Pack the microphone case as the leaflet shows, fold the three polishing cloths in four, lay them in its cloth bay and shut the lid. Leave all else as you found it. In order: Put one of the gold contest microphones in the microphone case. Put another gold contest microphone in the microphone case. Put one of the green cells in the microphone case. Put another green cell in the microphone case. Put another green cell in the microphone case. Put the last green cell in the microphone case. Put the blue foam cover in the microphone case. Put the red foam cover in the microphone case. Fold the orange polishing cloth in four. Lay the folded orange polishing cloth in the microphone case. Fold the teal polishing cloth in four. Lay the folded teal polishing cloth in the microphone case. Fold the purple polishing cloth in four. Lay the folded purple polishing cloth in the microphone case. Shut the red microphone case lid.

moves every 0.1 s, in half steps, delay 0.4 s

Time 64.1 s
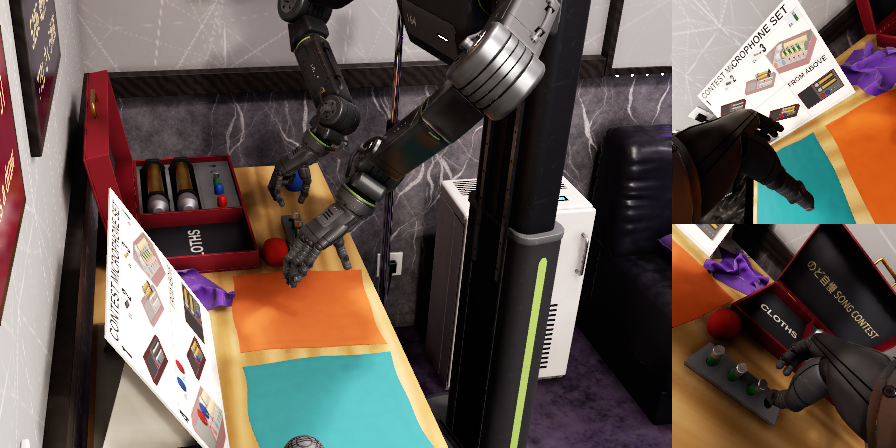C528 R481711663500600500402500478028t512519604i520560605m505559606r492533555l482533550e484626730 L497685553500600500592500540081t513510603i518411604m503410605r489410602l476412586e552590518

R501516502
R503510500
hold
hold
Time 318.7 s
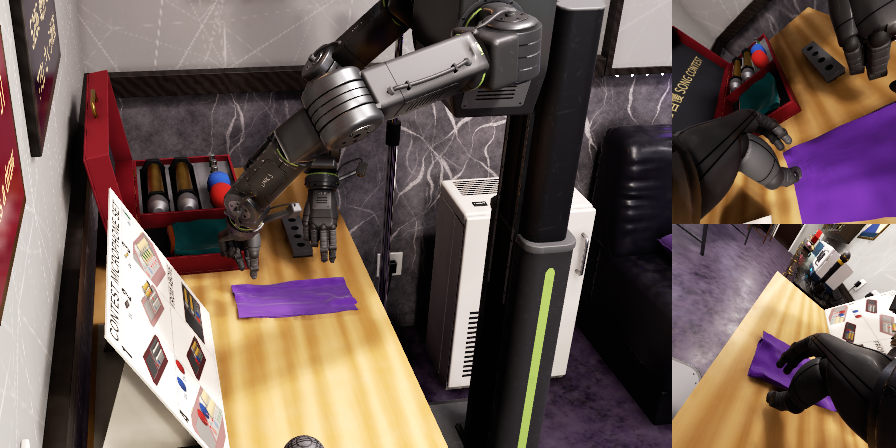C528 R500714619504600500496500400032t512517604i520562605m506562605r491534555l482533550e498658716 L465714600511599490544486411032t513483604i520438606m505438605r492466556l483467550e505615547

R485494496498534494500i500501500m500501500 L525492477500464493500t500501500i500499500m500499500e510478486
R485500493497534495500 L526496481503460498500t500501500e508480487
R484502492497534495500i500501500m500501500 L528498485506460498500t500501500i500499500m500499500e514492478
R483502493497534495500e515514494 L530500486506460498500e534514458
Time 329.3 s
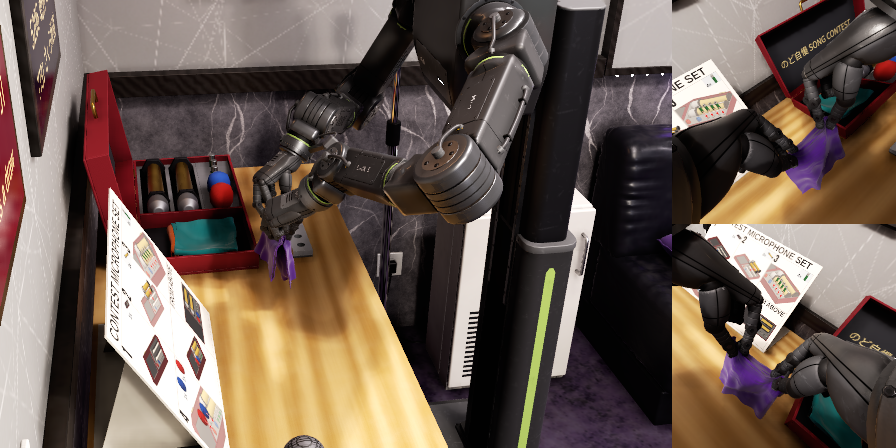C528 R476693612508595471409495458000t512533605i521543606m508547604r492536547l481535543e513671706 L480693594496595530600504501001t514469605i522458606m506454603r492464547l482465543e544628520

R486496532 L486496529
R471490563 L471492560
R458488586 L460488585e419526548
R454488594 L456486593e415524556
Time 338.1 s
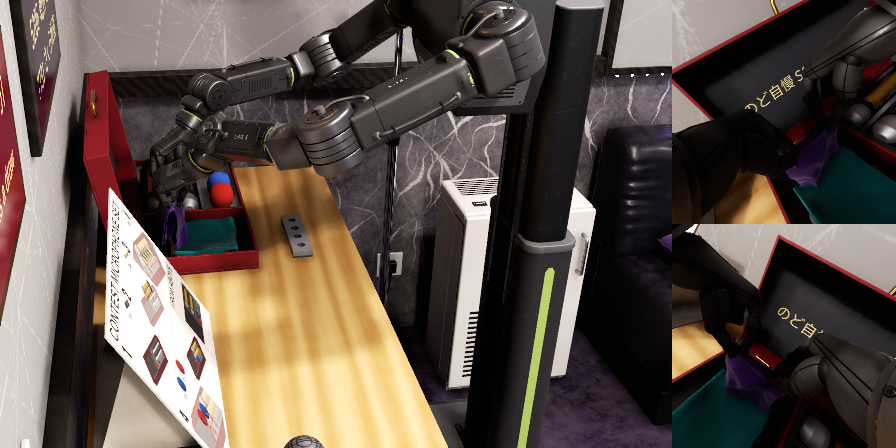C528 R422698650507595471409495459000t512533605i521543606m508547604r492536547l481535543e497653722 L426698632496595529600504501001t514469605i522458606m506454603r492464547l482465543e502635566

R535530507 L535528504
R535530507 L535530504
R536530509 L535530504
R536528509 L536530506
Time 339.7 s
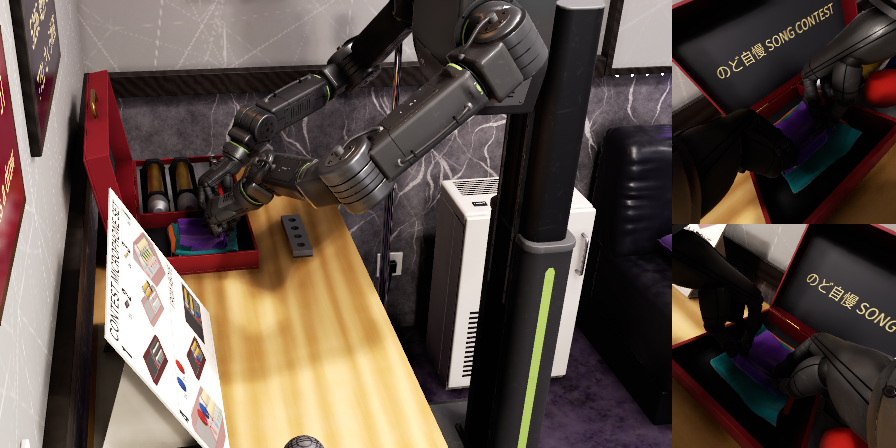C528 R444716655508596472409495459000t512533605i521543606m508547604r492536547l481535543e512660731 L449716637496595529600504501001t514469605i522458606m506454603r492464547l482465543e512649564

hold
L503498498
R504498502t503522490i497490496m497493496r500500501l500500501 Lt501478490i495510495m499503498r500500501l500500501
R506498501t501503497i499503499m498502499r500499503l501498504 L504498499t499496497i498496499m499495500r500501503l501502503
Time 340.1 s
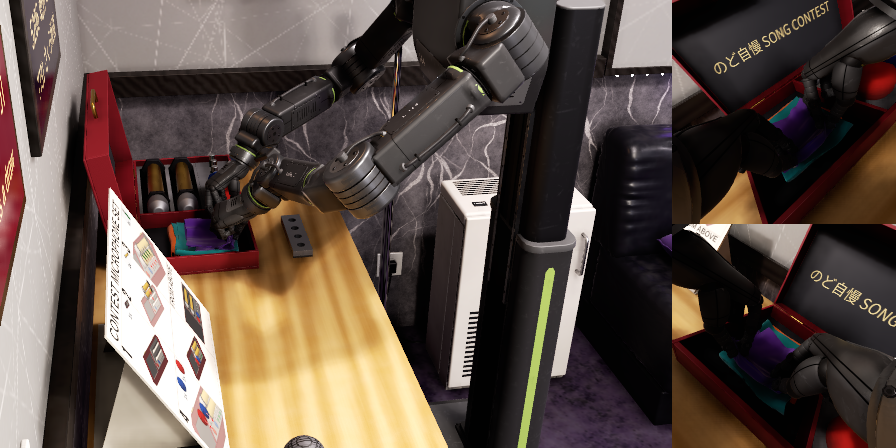C528 R447718655508596472409495459000t512533605i521543606m508547604r492536547l481535543e514660732 L452718637496595530600504501001t514469605i522458606m506454603r492464547l482465543e514650563

R506498501t500489499i500512500m498510501r500499505 Lt499508500i499488501m499489502r500503506l501502504
R506498501t500486500i499513500m499511502r500499504l501498505 L504498499t499512500i500485500m499489502r500502507l501502506
R506496501t500486501i499513499l500499504 L506496498t499513501i499487500l500501504
R510492500t500494500i499506499m499503500r500500502 L510492500t500506500i499494499m500497500
R513486501t500499500i499502500 L513486501i500499499r500500501l500500501
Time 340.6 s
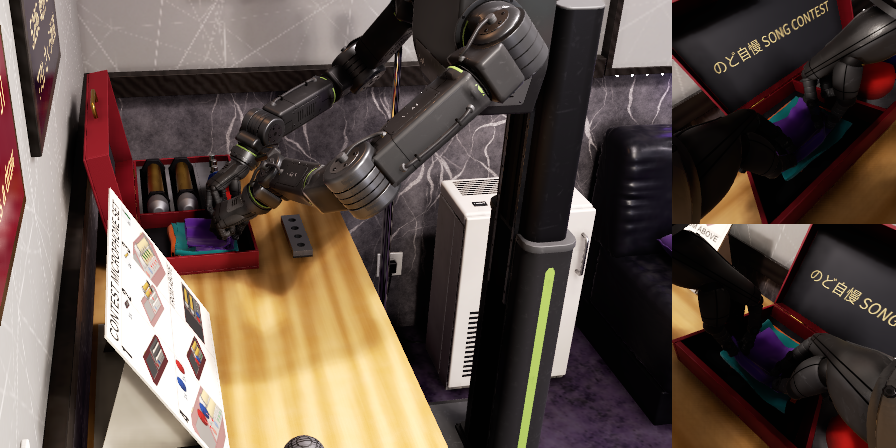C528 R448718655508596472409495459001t513534604i521546606m506548604r492535549l482534545e514660732 L452718637496595529600504501002t513468604i521454606m506451603r492465549l482466545e514651563

R516484501i500499500r500500502 L516482501i500501500
R514480500t500499500i500501500m500501500 L513478501t500501500i500499500m500499500
R503468498i500501500 L503468498i500499500
R490454493t500497500i500503500m500503500r500500501 L491454494t500502500i500498500m500498500e484474487
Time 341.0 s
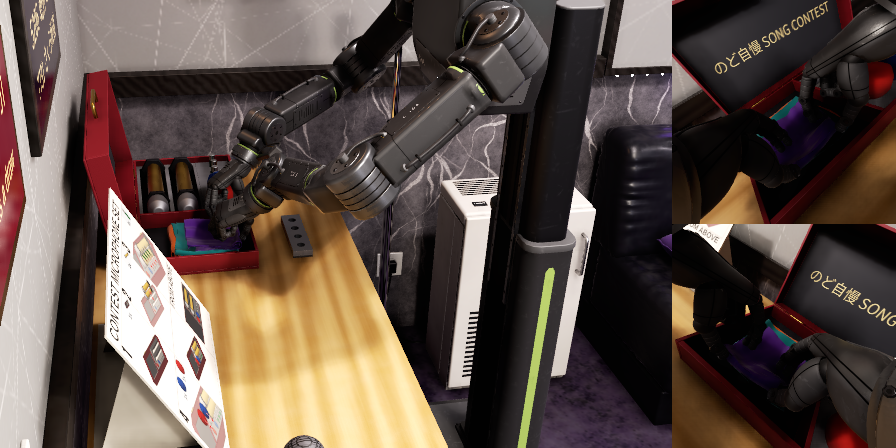C528 R448717656508596472409495459025t513520604i520559605m505558605r492534553l482533550e515660732 L453717637496596529600504501026t512480604i520441605m505442605r492466555l482467549e514651563

R481444491t500498500 L481444491e479466488
R476440490t500497500i500503500m500503500r500499501 L476442490t500503500i500497500m500497500e477462489
R467444494503500500500 L468444483497500500500
R456448497506500501500t500497500i500502500m500503500 L461450473494498499500t500503500i500497500m500497500
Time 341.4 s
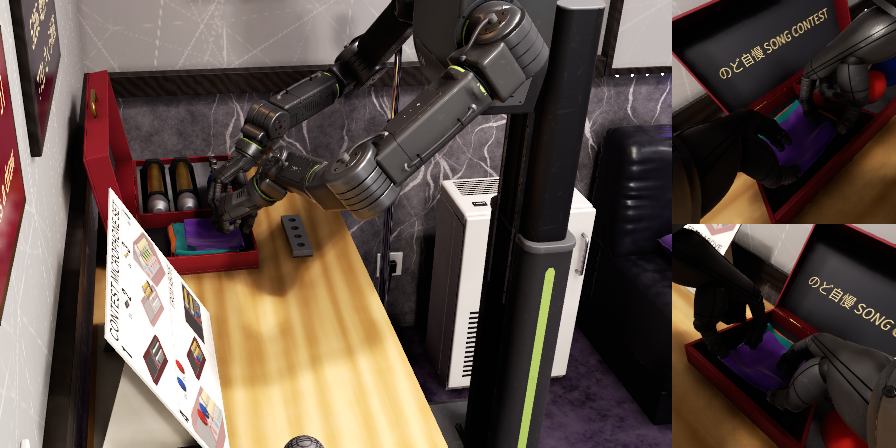C528 R450713656508596472409495459027t513520604i520559605m505559605r492534554l482533550e516659734 L454713637496595529600504501027t513480604i520441605m505441605r492466555l482467550e514650561

R448454500508500501500i500502500 L454454466492498499500
R448458503508500501500 L454458466492500499500
R464470501 L468470476
R483482500
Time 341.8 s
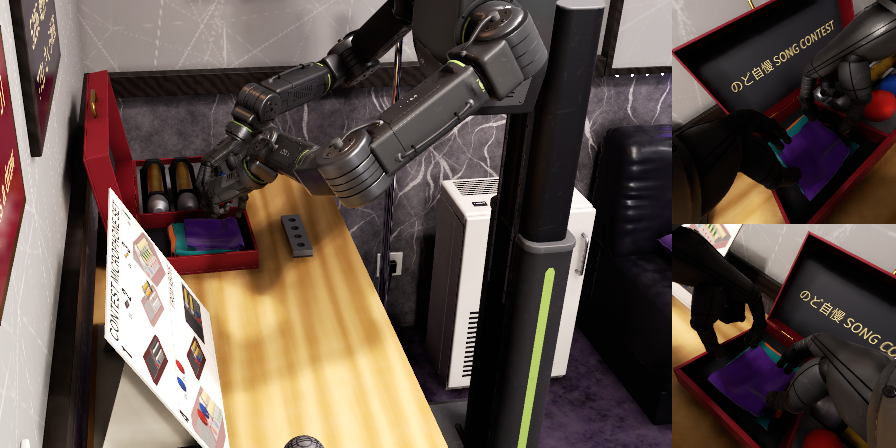C528 R444703655508596473409496459033t512517604i520562605m505562605r492534556l482533550e512657734 L449703635496596528600504501032t512483604i520438605m505438605r492466555l482467550e510643559

R497492500501500502500 L498494494498500501500
L502498499
hold
hold
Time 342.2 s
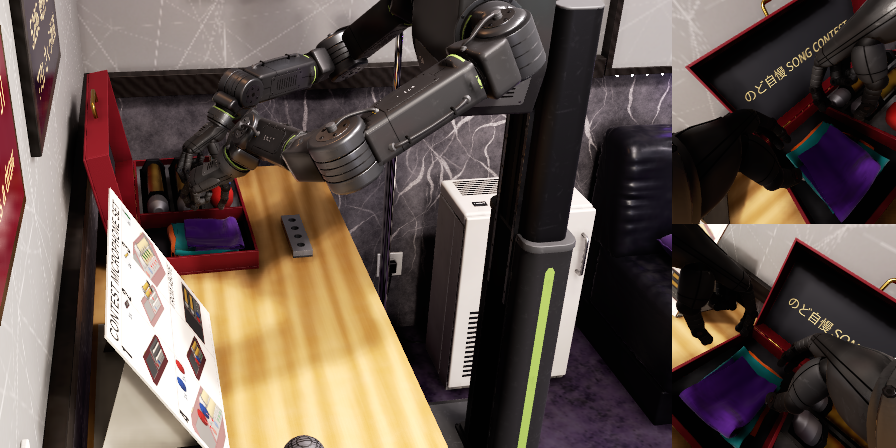C528 R436697655508597476409497458036t512515604i520564605m505564605r492533556l482533550e505654732 L442697630497597524600503501035t512484604i520437605m505437605r492466555l482467550e507637558

hold
R503500498 L503500498
hold
hold
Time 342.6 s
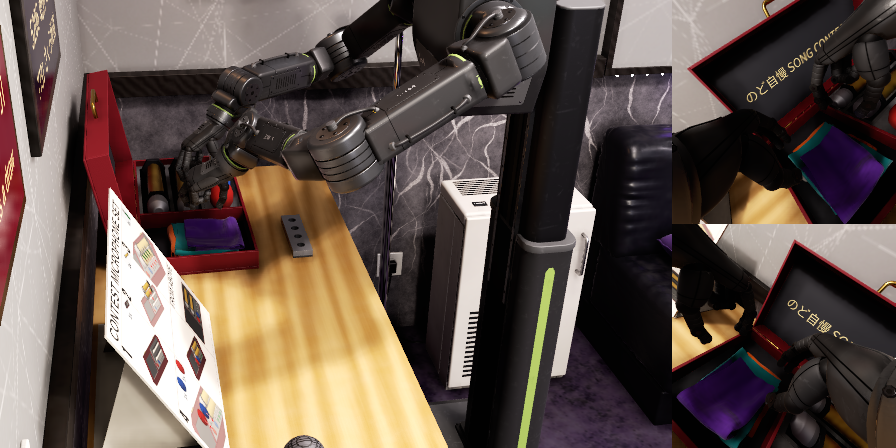C528 R436696655507597477409497458036t512515604i520564605m505564605r492533556l482533550e505654731 L441697630496597524600503501035t512484604i520437605m505437605r492466555l482467550e507637558

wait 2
R501498502 B500501500
R501498504 B500503500
R499498508 B500505500
R498498511 B499506500
R497498517 B499508500
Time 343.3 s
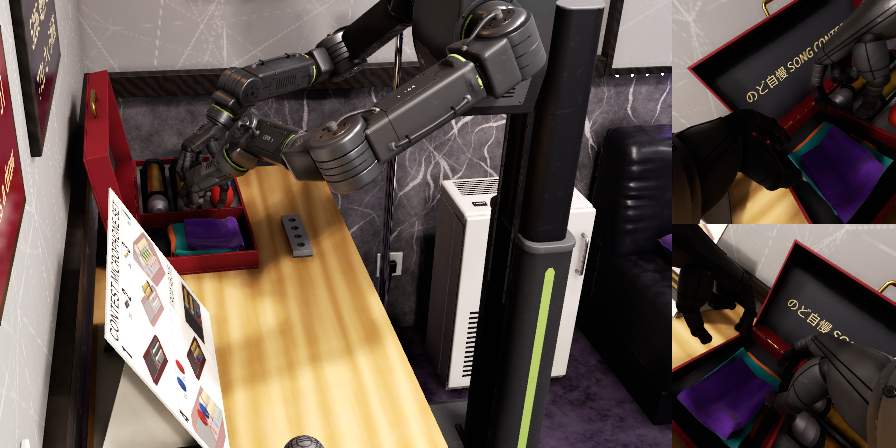C528 R436697655507597477409497458036t512515604i520564605m505564605r492533556l482533550e505654731 L441697630496597524600503501035t512484604i520437605m505437605r492466555l482467550e507637558

R496498522 B499510500
R496498525 B499512500
R494498526 B499513500
R494498529 B499514500
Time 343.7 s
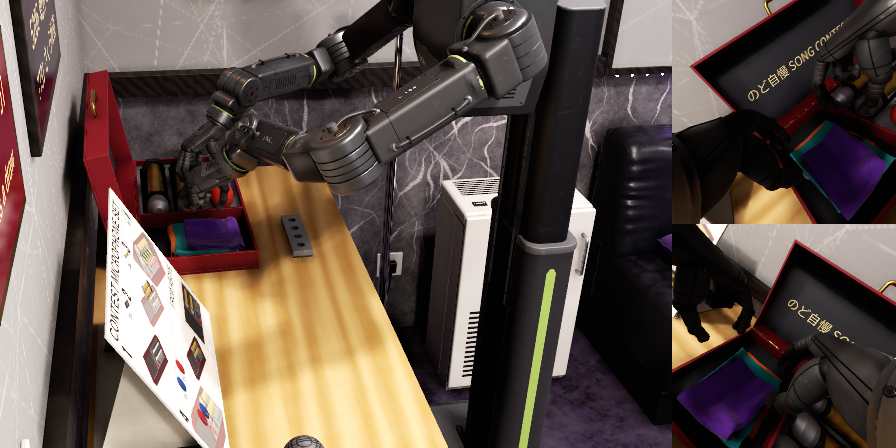C528 R436697655507597477409497458036t512515604i520564605m505564605r492533556l482533550e505653730 L442697628496597524600503501035t512484604i520437605m505437605r492466555l482467550e508637556

R492498530 B499514500
R490500534 B499515500
R490498537 B499516500
R491498536 B499516500
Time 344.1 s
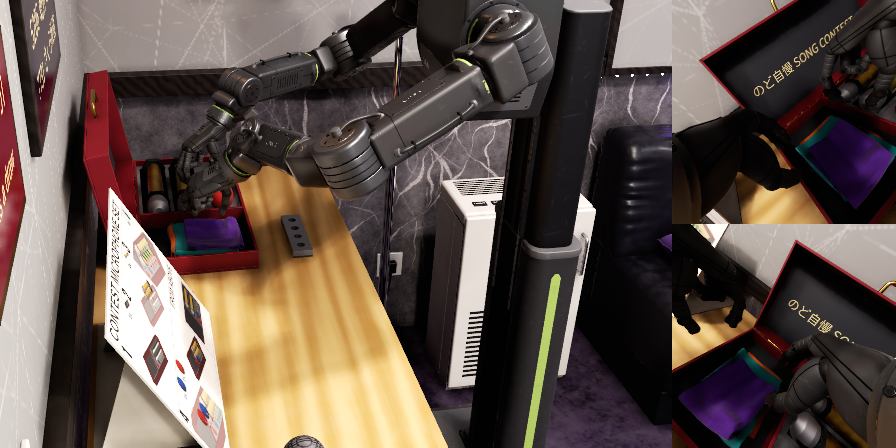C528 R436697655507597477409497458036t512515604i520564605m505564605r492533556l482533550e507652728 L443697624496597524600503501035t512484604i520437605m505437605r492466555l482467550e509637551

R491498536 B499516500
R491498536 B499516500
R491498536 B499516500
R493498535 B499515501
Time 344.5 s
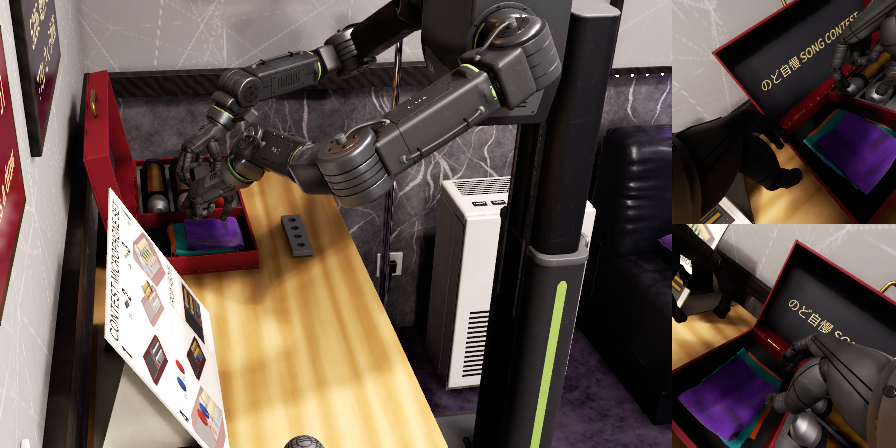C528 R436697655507597477409497458036t512515604i520564605m505564605r492533556l482533550e510650725 L445697617496597524600503501035t512484604i520437605m505437605r492466555l482467550e511637545

R493498532 B499514501
R492498530 B499513500
R493498527 B499511499
R495498523 B499510500
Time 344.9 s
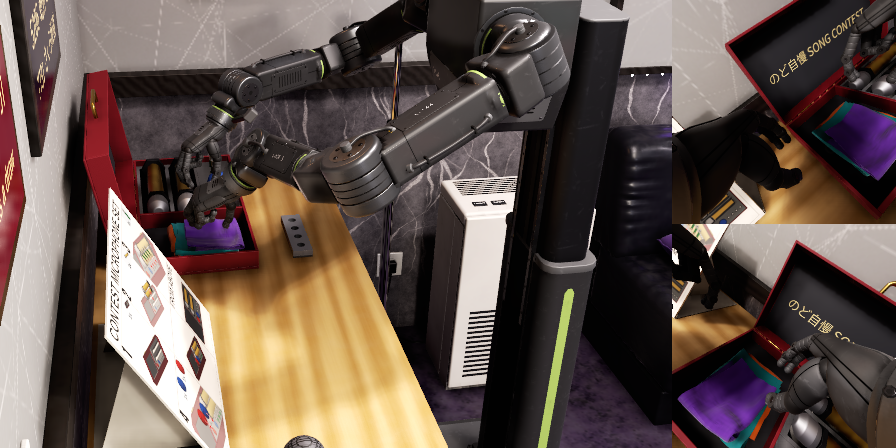C528 R436697654507597477409497458036t512515604i520564605m505564605r492533556l482533550e513647721 L447697610496597524600503501035t512484604i520437605m505437605r492466555l482467550e513637538

R495498521 B499508500
R497500517 B500507500
R499498513 B500505500
hold
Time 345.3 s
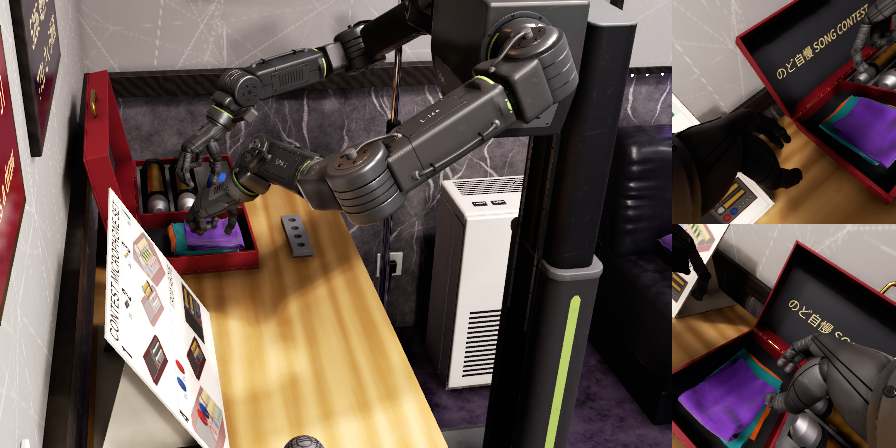C528 R436697654507597477409497458036t512515604i520564605m505564605r492533556l482533550e515645718 L449697605496597524600503501035t512484604i520437605m505437605r492466555l482467550e514637533

hold
hold
hold
R502498499
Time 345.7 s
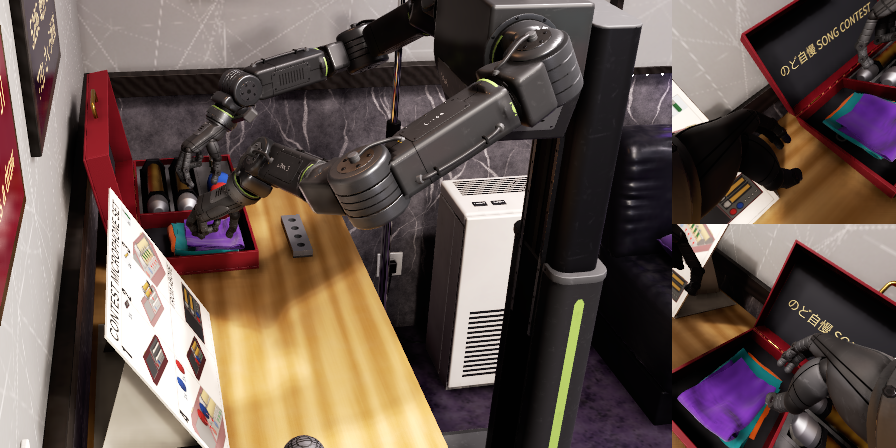C528 R436697655507597477409497458036t512515604i520564605m505564605r492533556l482533550e516645716 L449697602496597524600503501035t512484604i520437605m505437605r492466555l482467550e515637530

hold
hold
hold
R500492503501500502500t500501500
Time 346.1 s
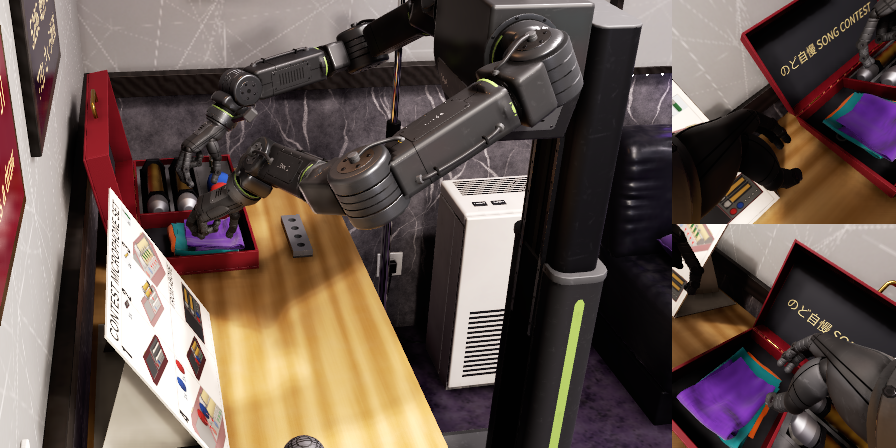C528 R436697655507597477409497458036t512515604i520564605m505564605r492533556l482533550e516644716 L449697602496597524600503501035t512484604i520437605m505437605r492466555l482467550e515637530

R483462514501504512500t500504500i500499500m500499500
R466428529502510520500t501509499i500496500m500496499r500501498l500500499
R453404538503512528500t500501500i500499500m500499500r500501500l501500500
R450398543504514529500t501508498i500495499m500495499r500500499l500500499
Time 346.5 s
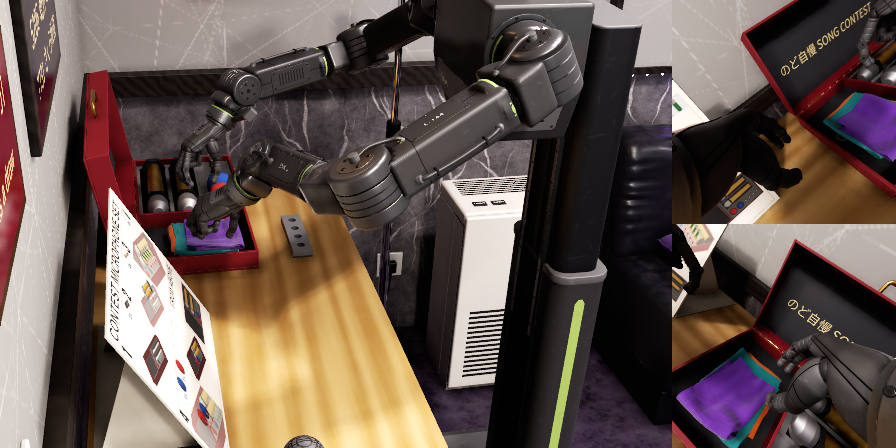C528 R436697655507597477409497458036t512515604i520564605m505564605r492533556l482533550e516644716 L449697602496597524600503501035t512484604i520437605m505437605r492466555l482467550e515637530

R447396543504514529500t500498501i500498500m500499501r500500501l500500501
R443398541503514532500t500503500i500498500m500499500
R436402534503514532500t500511498i499494499m500495499r500500498l500501499
R429406524505516531500t499500500i500500501m500499500r500500501l501500500
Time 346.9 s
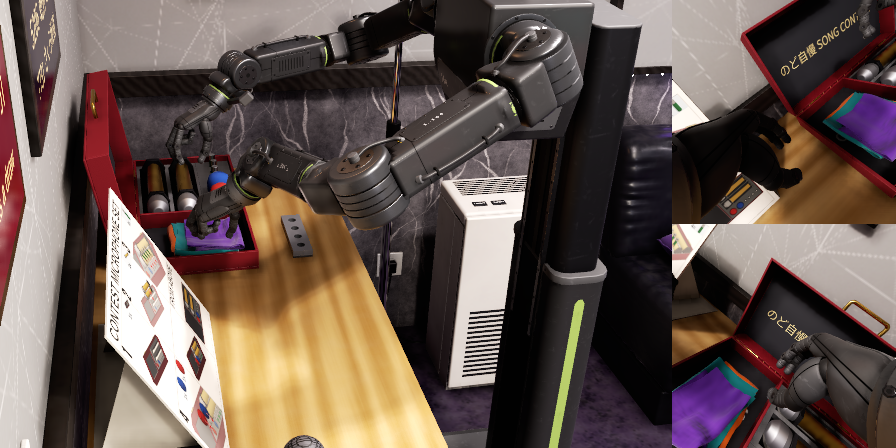C528 R429685661494597478408486463029t513520604i520562605m505562605r492534555l482533549e516641719 L449697602496597524600503501035t512484604i520437605m505437605r492466555l482467550e515637530

R423408516504516529500t500505499i500497500m500496499r500500499l501500499
R420412512504516529500t500494502i501500501m500500501r500500501l500500501
R424428507504514527500t500496501
R431446503503512522500
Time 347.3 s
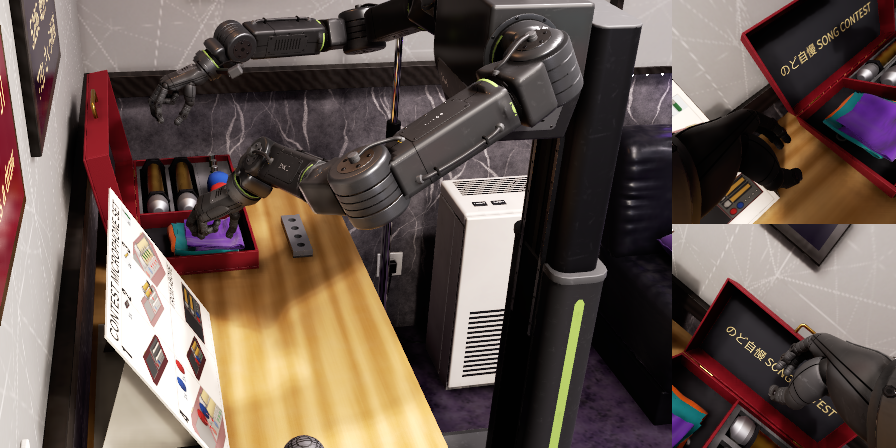C528 R418667668475595482409470470017t513527603i519556605m505558604r492534554l482533549e515637721 L449697602496597524600503501035t512484604i520437605m505437605r492466555l482467550e515637530

R439468497
R447484491
R451496486
R452502485
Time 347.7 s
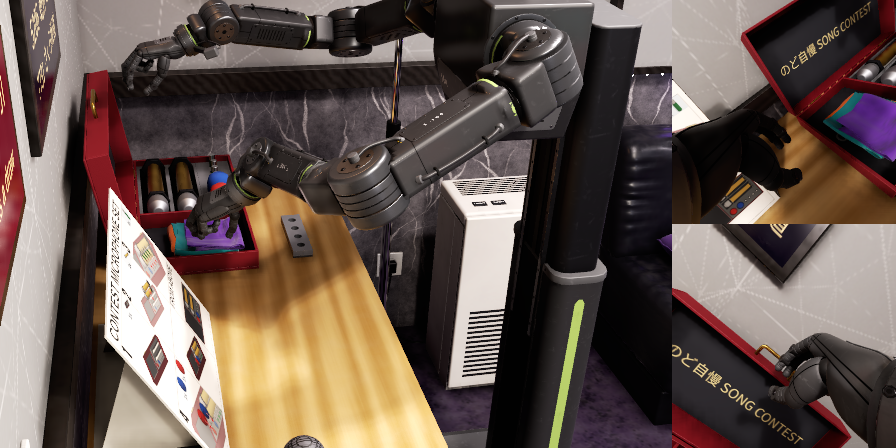C528 R403653671458590487413456477021t513523604i520556606m505557605r492534555l482533550e509636716 L449697602496597524600503501035t512484604i520437605m505437605r492466555l482467550e515637530

R454504486
R456502487
R473500490
R488498494
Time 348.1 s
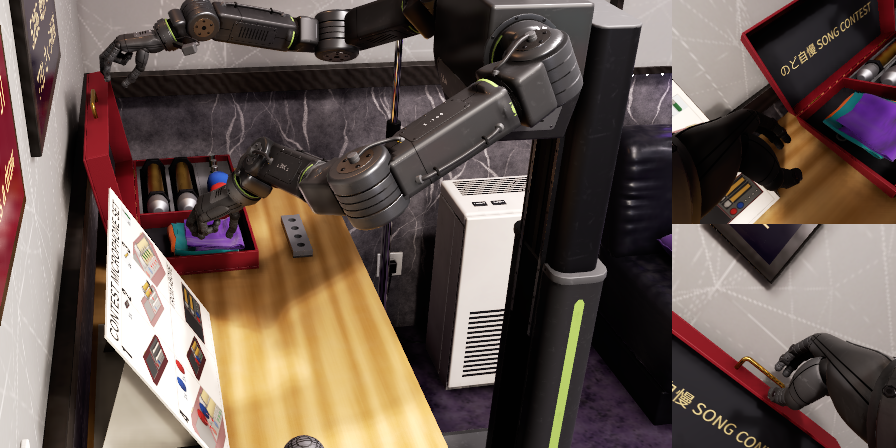C528 R393650670455588488414453479022t512522604i520556606m505557605r492534555l482533550e502636709 L449697602496597524600503501035t512484604i520437605m505437605r492466555l482467550e515637530

hold
hold
hold
hold
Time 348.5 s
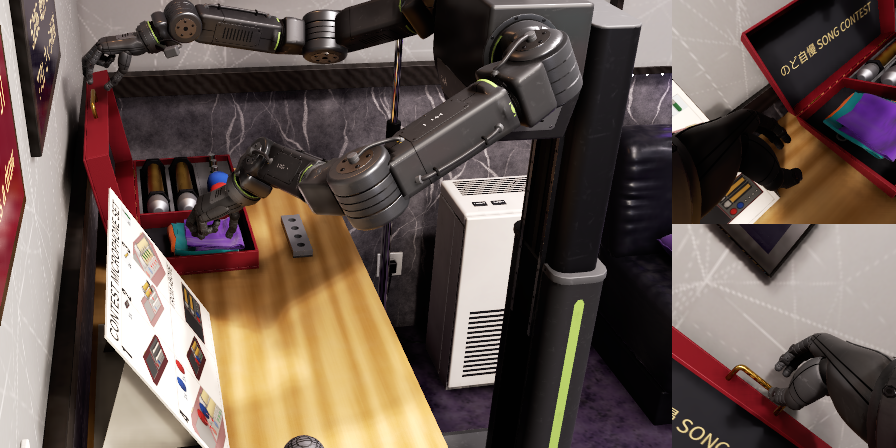C528 R385651668455588489414453479022t512522604i520556606m505557605r492534555l482533550e496635702 L449697602496597524600503501035t512484604i520437605m505437605r492466555l482467550e515637530

hold
hold
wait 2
R499508496m500499500
R495518493t500501500
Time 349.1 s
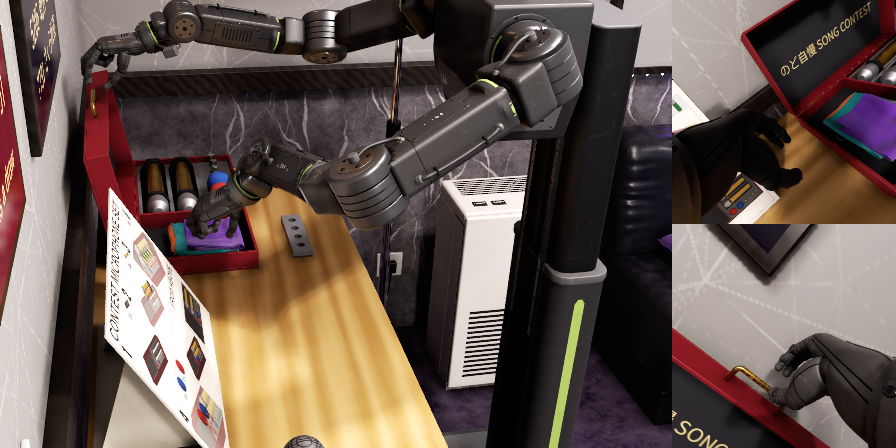C528 R385651668455588489414453479022t512522604i520556606m505557605r492534555l482533550e496635701 L449697602496597524600503501035t512484604i520437605m505437605r492466555l482467550e515637530

R490526493
R490528493i500499500
R490528493
R491528494
R494518495
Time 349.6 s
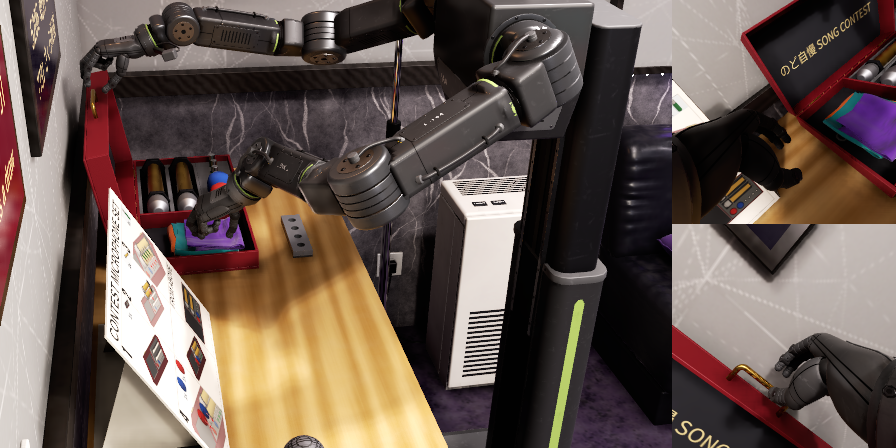C528 R384653668455588489414453479022t513522604i520556606m505556605r492534555l482533550e495635700 L449697602496597524600503501035t512484604i520437605m505437605r492466555l482467550e515637530

R499508496
hold
hold
hold
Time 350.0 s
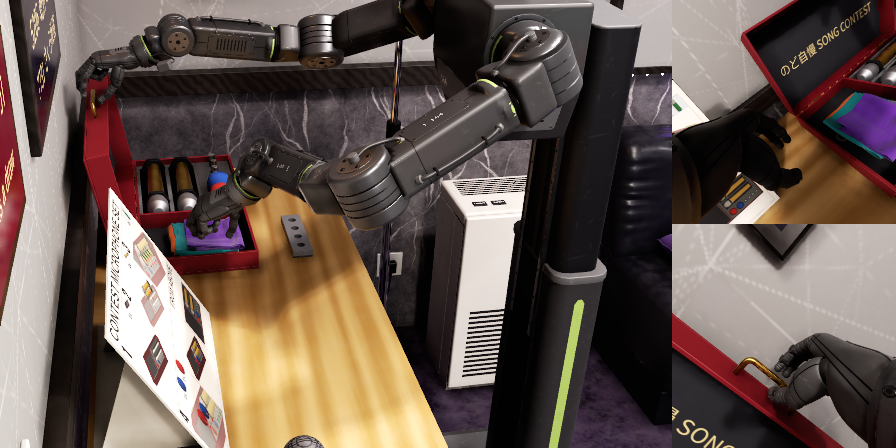C528 R382659667455588489414453479021t513523604i520555606m505556605r492534555l482533550e494636697 L449697602496597524600503501035t512484604i520437605m505437605r492466555l482467550e515637530

hold
Rt500505500i500494500m500495500
hold
Rt500505500i500493500m500495500
Rt500505500i500493500m500495500
Rt500504500i500493500m500495500
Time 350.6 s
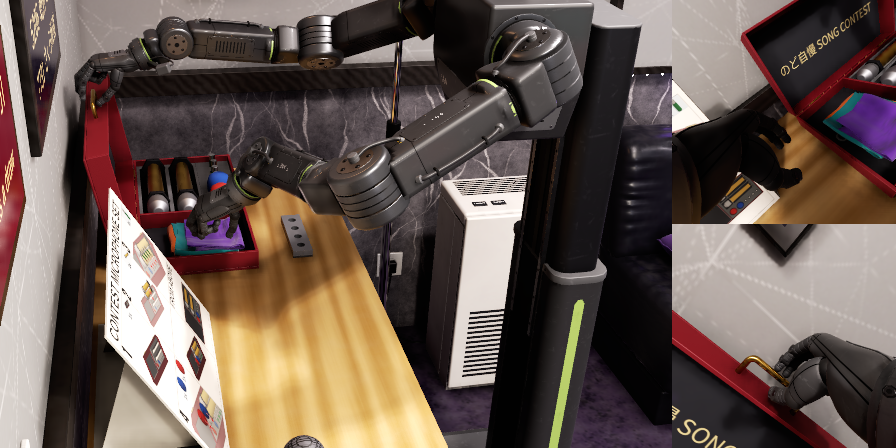C528 R382659667455588489414453479020t513523604i520555606m505556605r492534555l482533550e494636696 L449697602496597524600503501035t512484604i520437605m505437605r492466555l482467550e515637530

Rt500504500i499494499m500495500
Rt500505500m500495500
Rt500500499m500495500
Rt501511496i498493497m500496497r500500499l500500499
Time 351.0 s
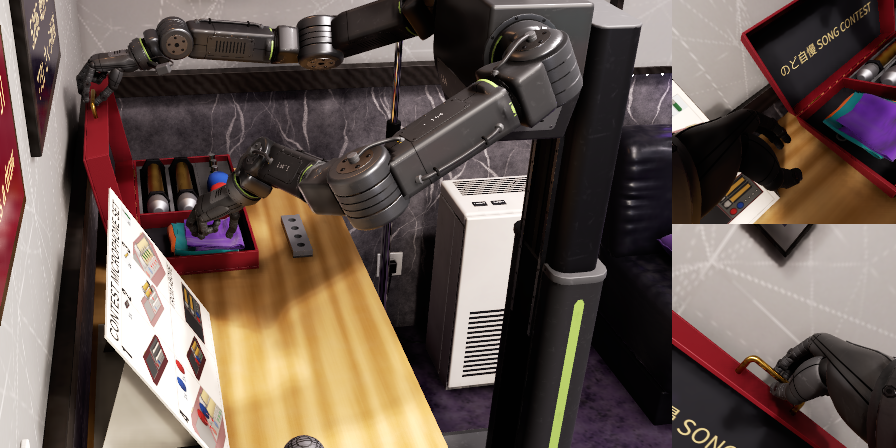C528 R382659667455588489414453479006t513529605i521547606m505549606r492534555l482533550e494636696 L449697602496597524600503501035t512484604i520437605m505437605r492466555l482467550e515637530

Rt502521490i497488495m500493494r500500497l501500498
Rt504529485i496484493m499490492
Rt503527486m499491494l501500498
Rt503525487m498492496r500500498l500500498
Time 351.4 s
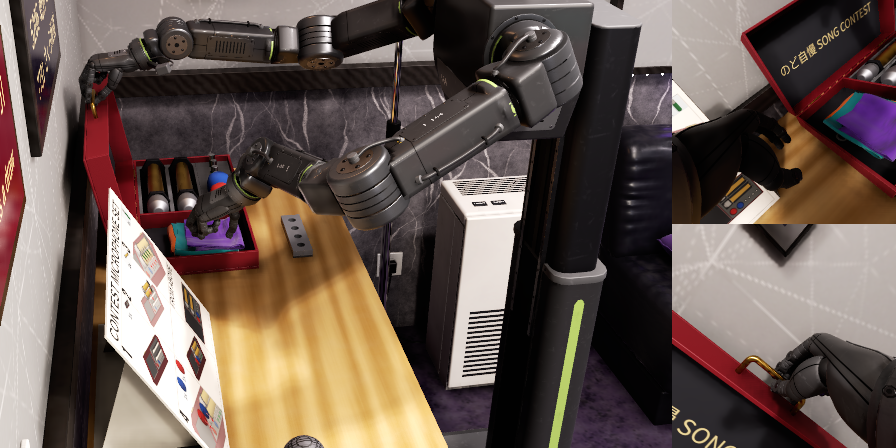C528 R382659667455588489414453479001t513530605i520544606m505543606r492534555l482533550e494636696 L449697602496597524600503501035t512484604i520437605m505437605r492466555l482467550e515637530

Rr500500498
Rm499493496r500500498l500500498
Rr500500498
hold
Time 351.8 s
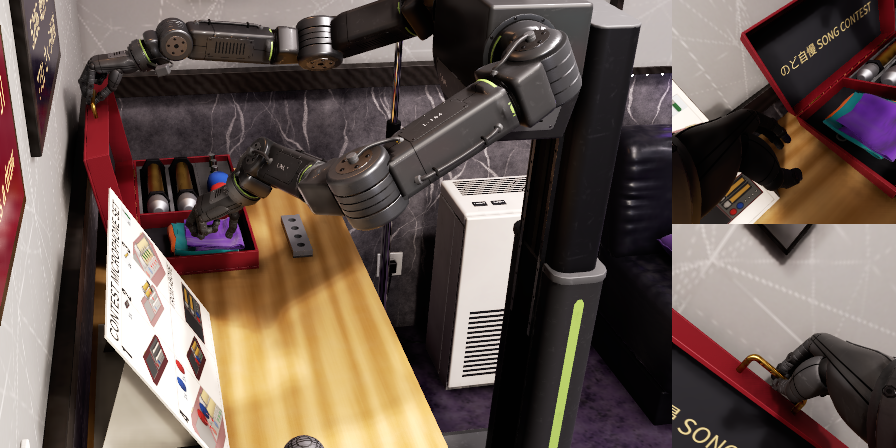C528 R381660667455588489414453479000t513534603i519542605m506541603r492534552l483533548e494637696 L449697602496597524600503501035t512484604i520437605m505437605r492466555l482467550e515637530

Rt503526487r500500498l500501498
hold
hold
R510492500m500494497r499501499l500501499
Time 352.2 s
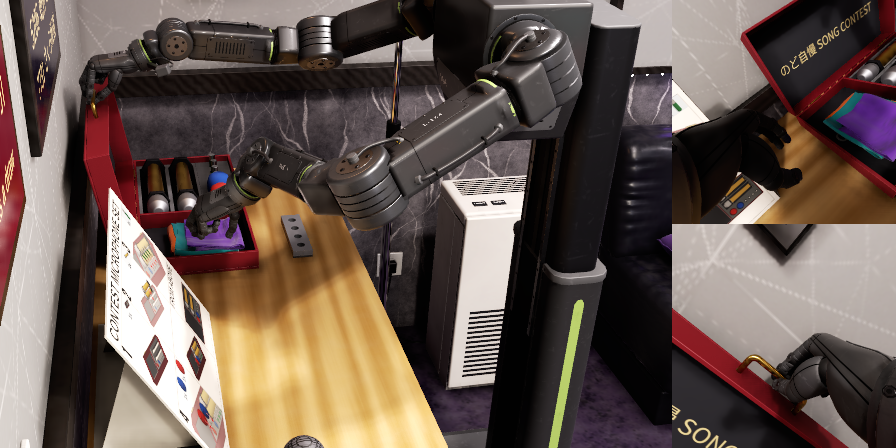C528 R381660667455588489414453479000t513534603i519542605m504541603r492534550l482533546e494637696 L449697602496597524600503501035t512484604i520437605m505437605r492466555l482467550e515637530

R517492503500500503500
R525490504
R531488505500500503500
R540488508500500503500r500501499
R547488508501500504500
R553488509499500506500
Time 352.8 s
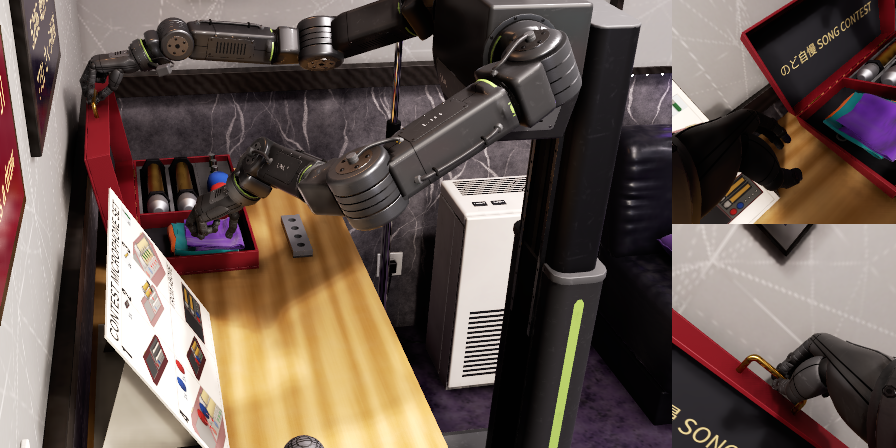C528 R382660667454588489414453479000t513534603i519542605m506541603r491535548l482535543e494637697 L449697602496597524600503501035t512484604i520437605m505437605r492466555l482467550e515637530

R554490511499500506500e536508543
R554492511
R554494511498500504500
R554496511498500504500
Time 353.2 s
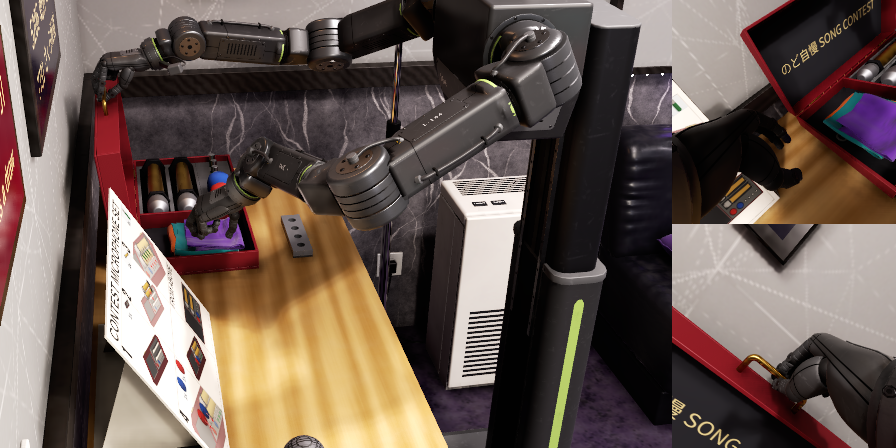C528 R388659668452587488415451480000t513534603i519542605m506541603r491535547l482535543e499640702 L449697602496597524600503501035t512484604i520437605m505437605r492466555l482467550e515637530

R556498509499498506500
R557500511499498506500
R559502510
R543500506500500503500m498493495r500501500
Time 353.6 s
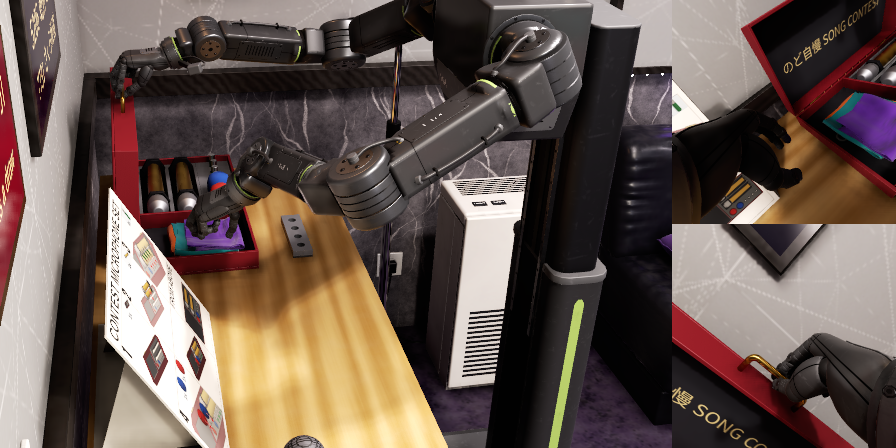C528 R396658670450585488417448480000t513534603i519542605m506541603r491535547l482535543e506641710 L449697602496597524600503501035t512484604i520437605m505437605r492466555l482467550e515637529

hold
R512494499
R506492498
hold
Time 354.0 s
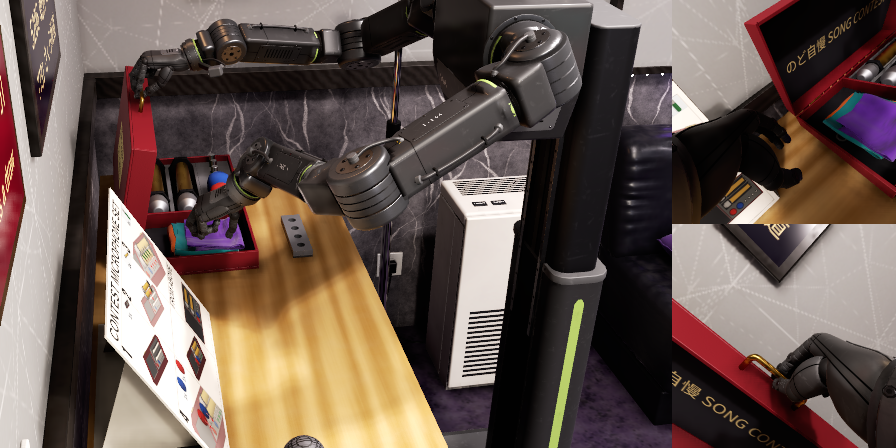C528 R405658672447584487419445480000t513534603i519542605m506541603r491535547l482535543e515643716 L449697602496597524600503501035t512484604i520437605m505437605r492466555l482467550e515637529

R510492500
R527498503500500503500
R546502509501500504500t503525487m502493495
R560506511500500507500
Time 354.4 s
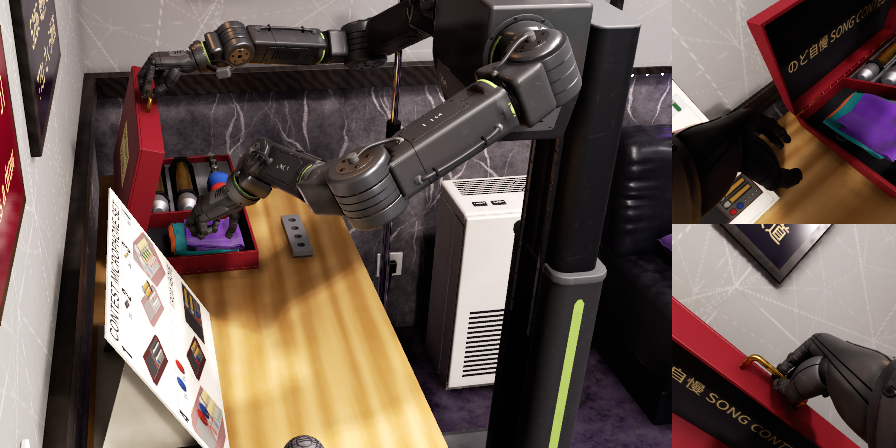C528 R408659673446583487419445481000t512534603i519542605m502540603r492536547l482535543e517643718 L449697602496597524600503501035t512484604i520437605m505437605r492466555l482467550e515637529

R565510512
R564512511499500506500
R564516511499500506500
R561518510499500506500
